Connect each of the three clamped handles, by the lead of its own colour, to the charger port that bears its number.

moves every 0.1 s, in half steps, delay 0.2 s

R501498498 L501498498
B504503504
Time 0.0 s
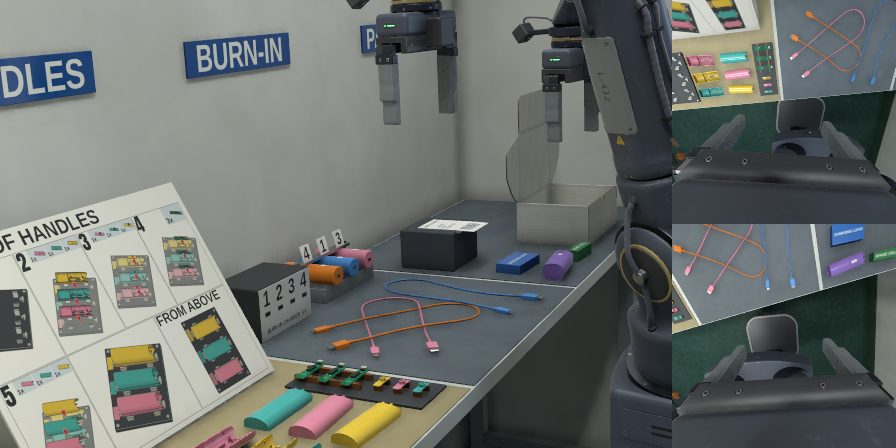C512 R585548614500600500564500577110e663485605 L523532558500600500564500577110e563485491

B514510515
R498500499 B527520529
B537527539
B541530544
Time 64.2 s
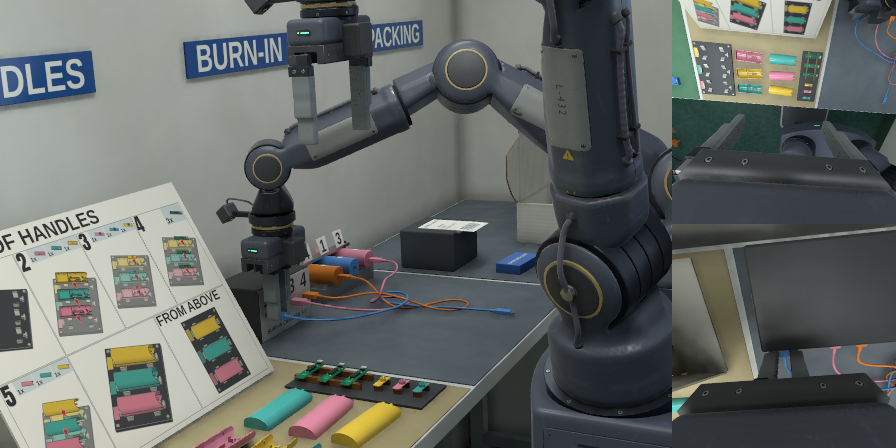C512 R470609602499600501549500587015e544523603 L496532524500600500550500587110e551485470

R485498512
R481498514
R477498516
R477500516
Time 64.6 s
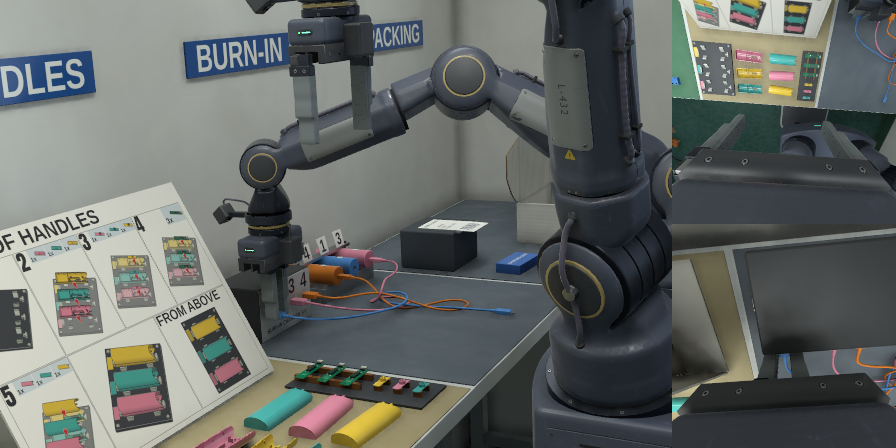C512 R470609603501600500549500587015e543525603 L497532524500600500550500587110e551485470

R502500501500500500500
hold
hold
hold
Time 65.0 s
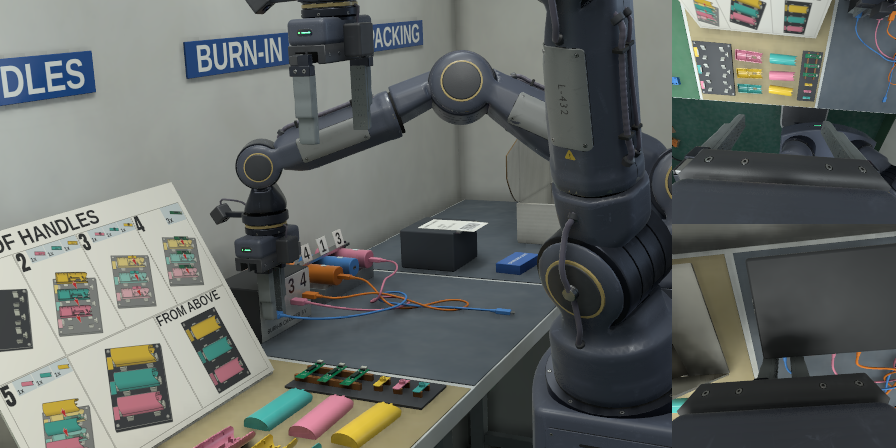C512 R469609603502600499549500587015e542527603 L497532524500600500550500587110e551485470

R499500502
hold
hold
R502500501
R503500499
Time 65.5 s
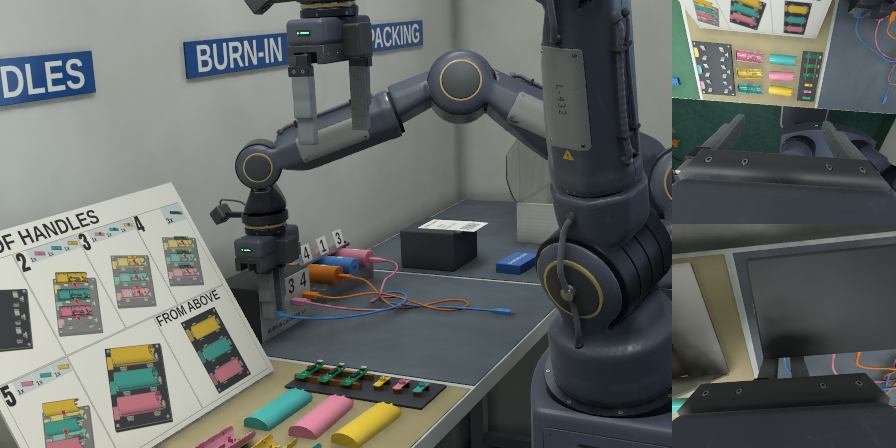C512 R469609603502600499549500587015e542527603 L496532524500600500550500587110e551485470

hold
hold
R506500499
hold
hold
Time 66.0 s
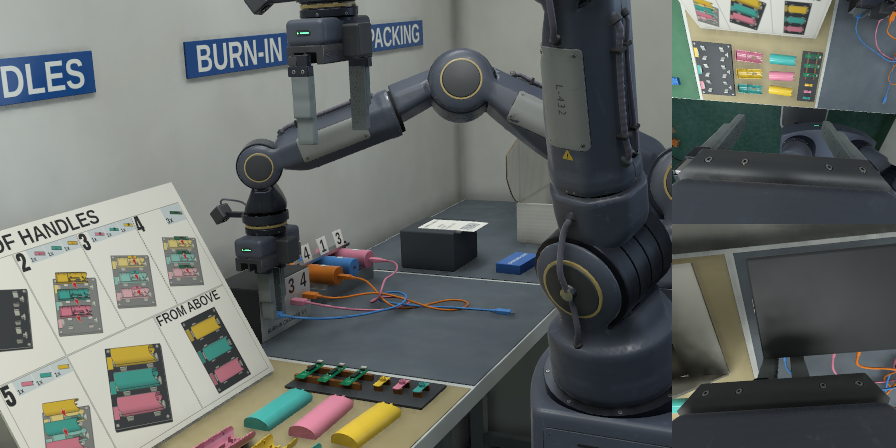C512 R469609603502600500549500587015e543526603 L496532524500600500550500587110e551485470

R506500499500500500510
R503500499498500499508
hold
R503496499
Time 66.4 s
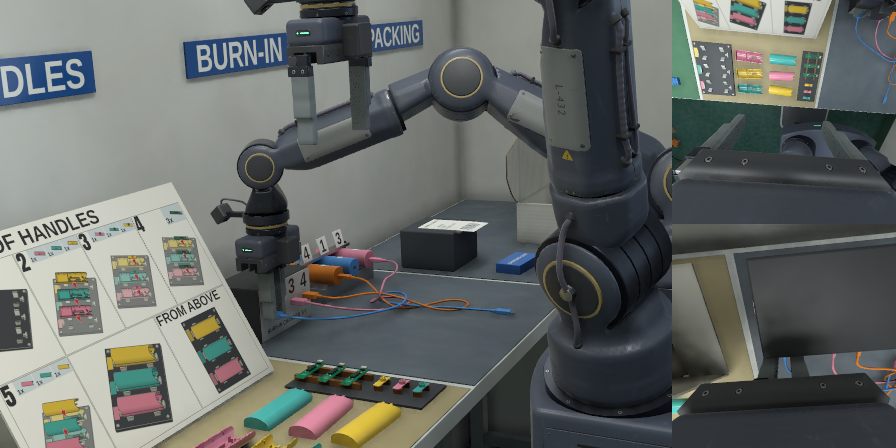C512 R469609603501600500549500587015e543525603 L496532524500600500550500587110e551485470

R504484500
R507472500500502500508
R523458501500516500500
R540450504502532501500
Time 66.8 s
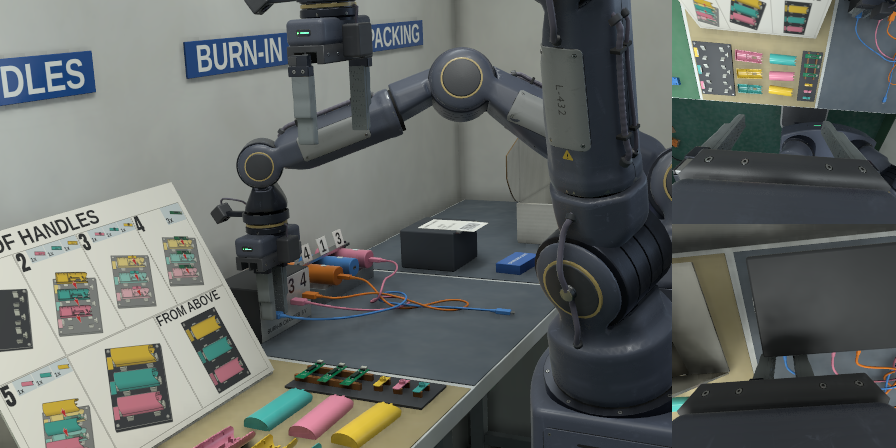C512 R469608603502600499549500587023e543525603 L496532524500600500550500587110e551485470

R556464510502548501500
R562490514500560500500
R562500514498566499500
R565502514500568500500
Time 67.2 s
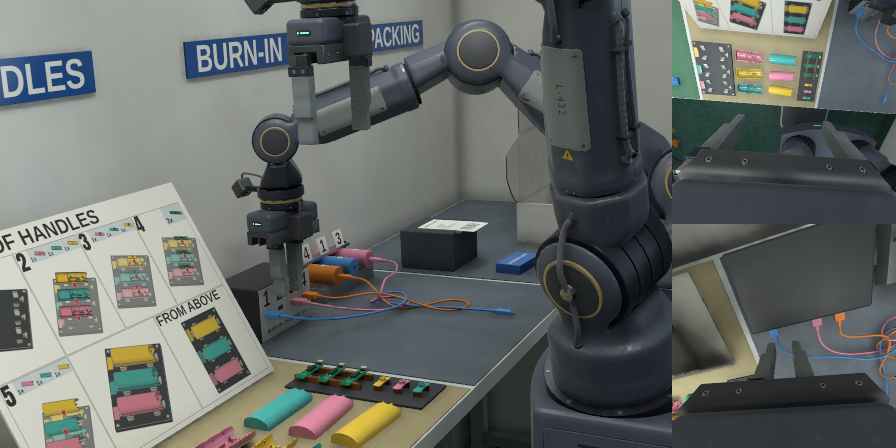C512 R477600604501600500567500574023e550515604 L496532524500600500550500587110e551485470

R565502514500568500500
R565500514500568500500
R567500515500568500500
R565500514500566500500
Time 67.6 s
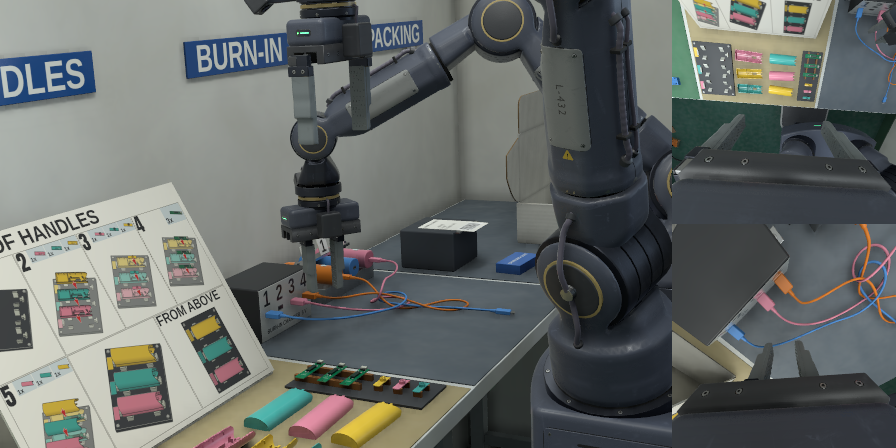C512 R490600607500600499594500533031e559505604 L496532524500600500550500587110e551485470

R567502515500568500500
R565502514500568500500
R565502514500568500500
R564500515501568498500
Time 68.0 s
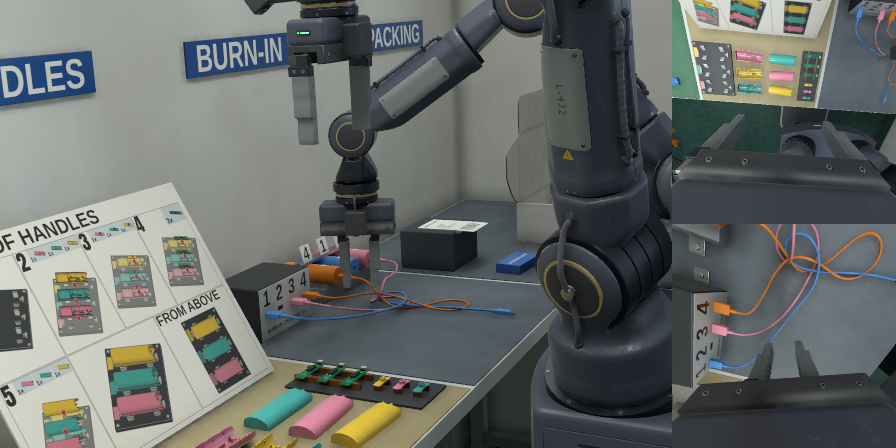C512 R504601610500600499598500482031e568497601 L496532524500600500550500587110e551485470

R564500515501566498500
R563502513500566500500
R563502513500566500500
R565502514500568500500
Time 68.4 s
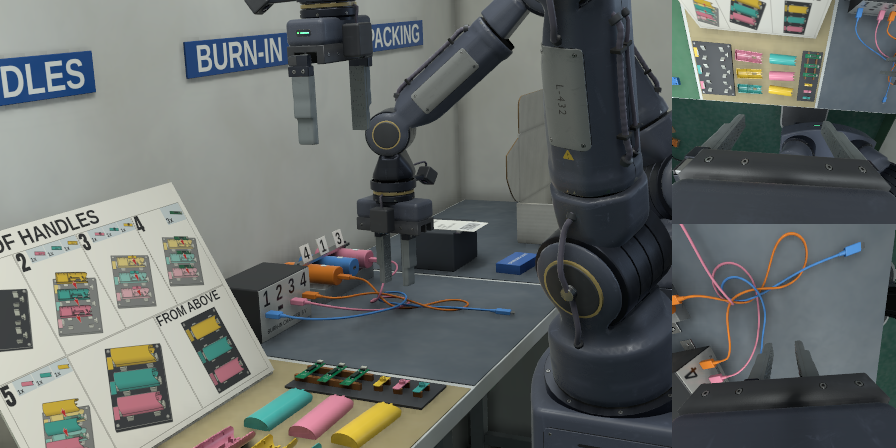C512 R518601613499600499576500435031e576491598 L496532524500600500550500587110e551485470

R567502515500568500500
R565502514500568500500
R562504514501566498500
R563508513501566498500
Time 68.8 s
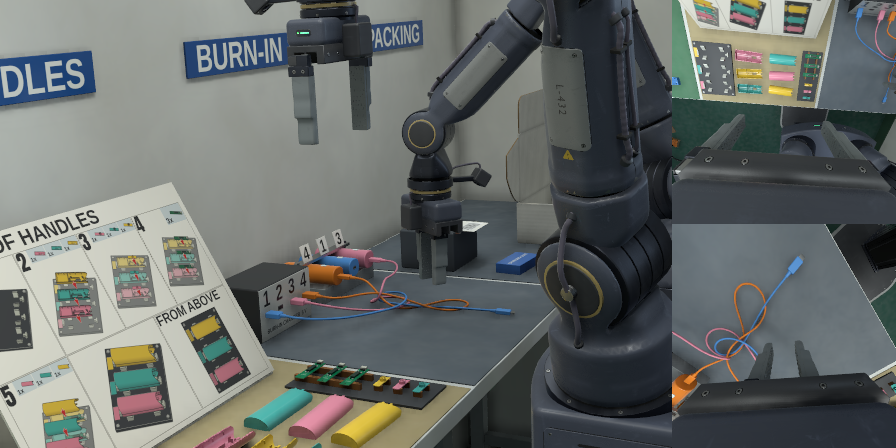C512 R532602616499600499535500406031e584487596 L496532524500600500550500587110e551485470

R561512513500564500500e511494479
R559514512500558500500e498496466
R553516510500546500500e490500467
R548518510500532500500e490502479
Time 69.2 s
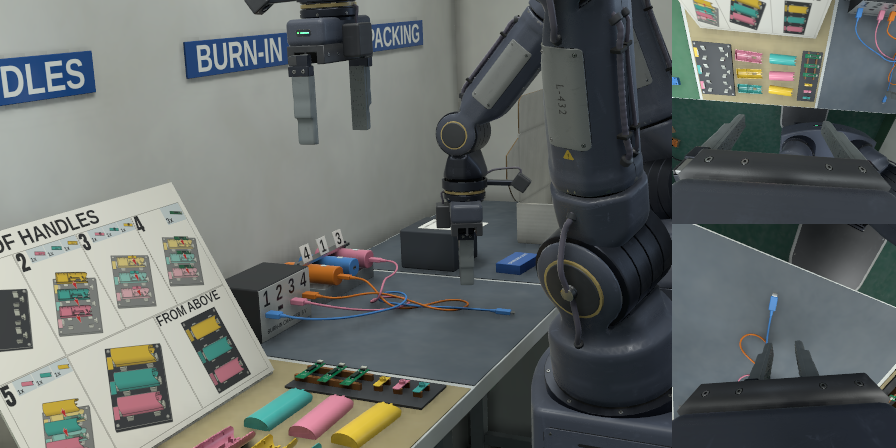C512 R545604618499600500485500401031e589485592 L496532524500600500550500587110e551485470

R538516508501516498500e492504490
R524510504e494502494
R513504501500500500500e494502494
R507502500e493502493
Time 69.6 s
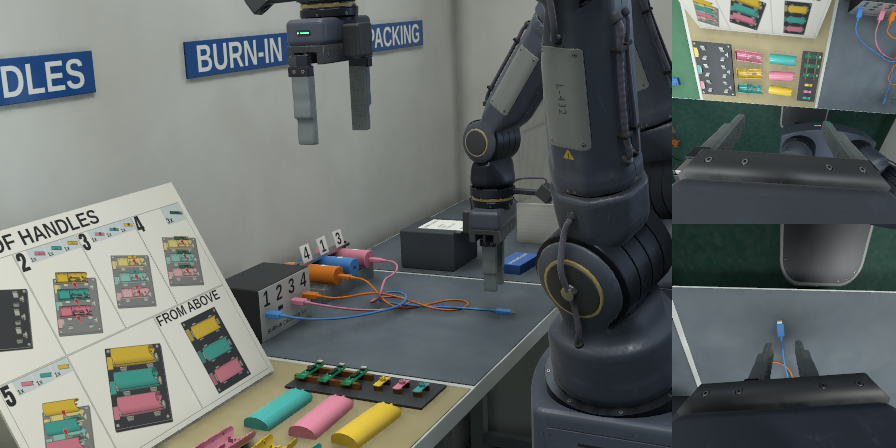C512 R555607620499600500461500408031e587485587 L496532524500600500550500587110e551485470

hold
hold
hold
hold
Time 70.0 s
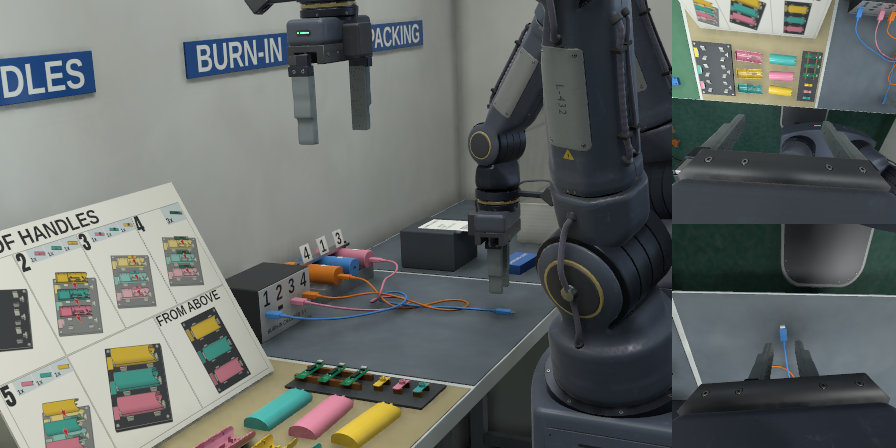C512 R557609621499600500460500408031e586485586 L496532524500600500550500587110e551485470

hold
R504510500500500500494
R507522500
R508536498498500499500
R507540497
R506532499
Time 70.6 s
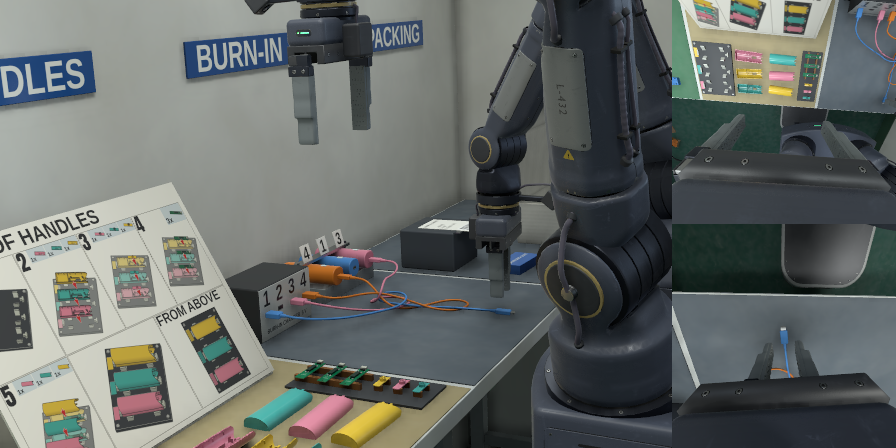C512 R557611621499600500460500408031e584486588 L496532524500600500550500587110e551485470

R503520499
hold
hold
hold
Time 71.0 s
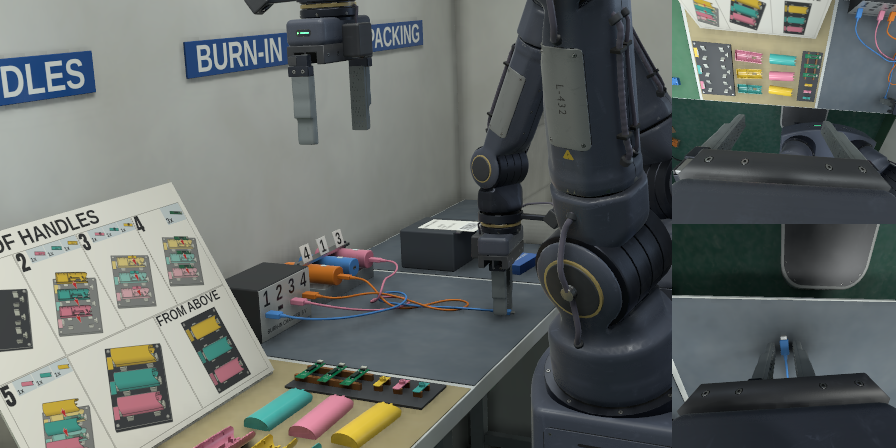C512 R558618620500600500460500408025e578489592 L496532524500600500550500587110e551485470

R503500499500500500475
hold
hold
R500498500
hold
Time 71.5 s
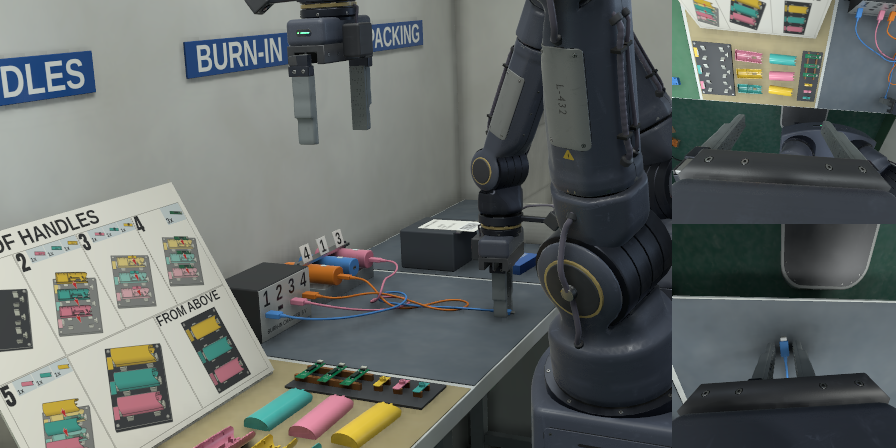C512 R558619620500600500460500408022e578489592 L496532524500600500550500587110e551485470

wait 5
R501500498
hold
hold
hold
R500490500
R498480503500498500500
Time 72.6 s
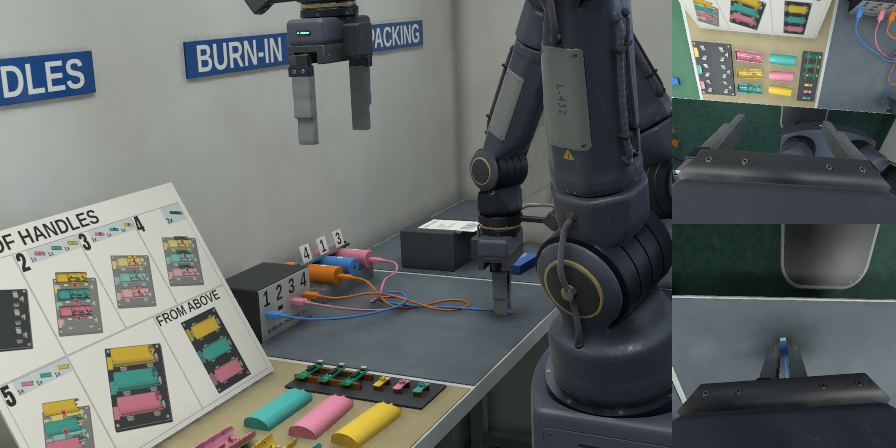C512 R558619620500600500460500408011e577490592 L496532524500600500550500587110e551485470

R497466505500490500500
R494458506500478500500
R490456508500462500500
R488460511501450498500
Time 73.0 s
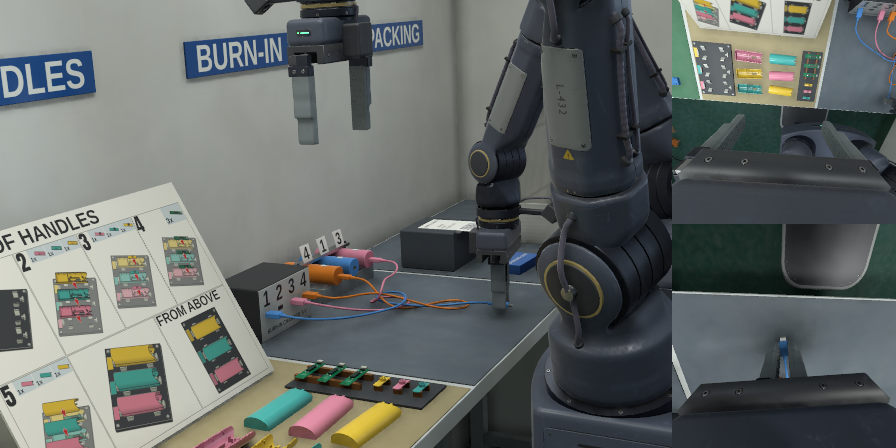C512 R557614621500600499463500407011e581488590 L496532524500600500550500587110e551485470

R483466515501442498500
R477470521500436500500
R471478526500434500500
R467486529500436500500
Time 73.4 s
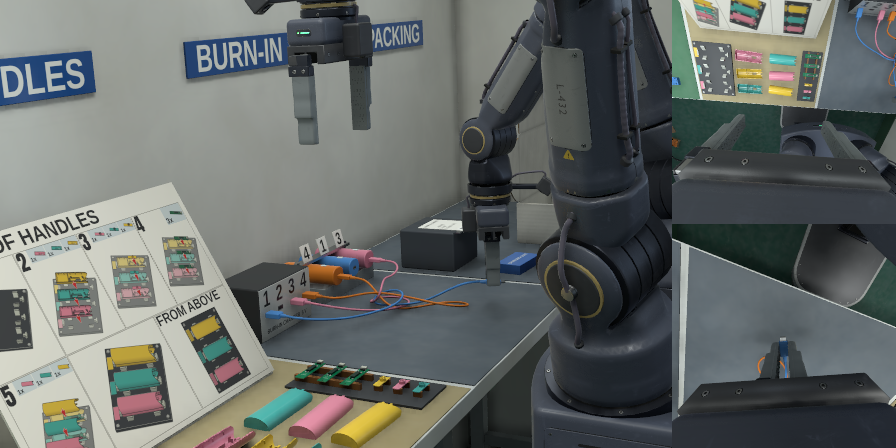C512 R555607623501600500492500400011e588485590 L496532524500600500550500587110e551485470

R464492529501436498500
R467496529501436498500
R465498528500434500500
R464500529500434500500
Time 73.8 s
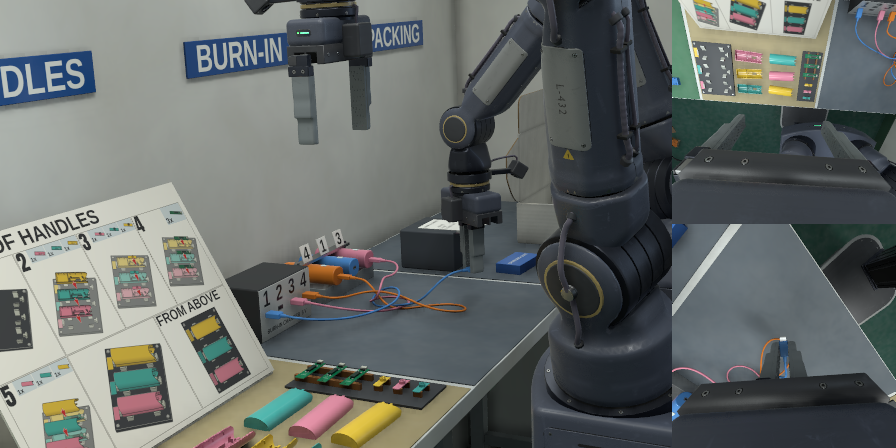C512 R547602630502600501545500411011e587486596 L496532524500600500550500587110e551485470

R464500529502434501500
R466500530502436501500
R466498530502434501500
R464498529500434500500
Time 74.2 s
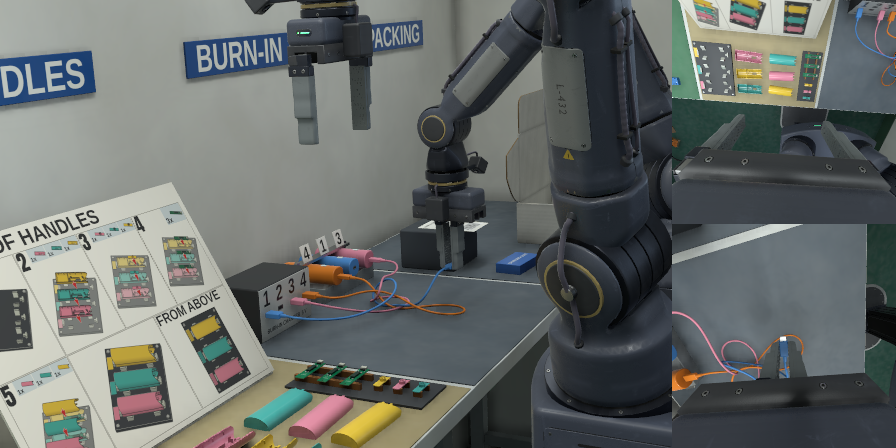C512 R540603635502600502579500438011e584489603 L496532524500600500550500587110e551485470

R464498529500434500500
R464500529502434501500
R464500529502436501500
R465498528502436501500
